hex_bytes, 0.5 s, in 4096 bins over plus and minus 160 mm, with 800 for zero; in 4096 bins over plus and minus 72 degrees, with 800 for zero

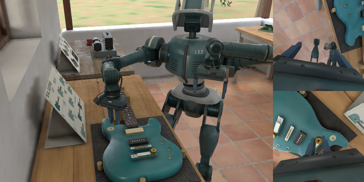R -105 607 1006, 2 100 1, -88 2 48, 21. L 307 500 1046, 0 100 0, -90 0 43, 110. Base. Camera 745, -1 42 91, 100 2 0

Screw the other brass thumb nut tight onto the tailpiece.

7FA8057FD7FC809800FFF800800800800800800000B98B008C1
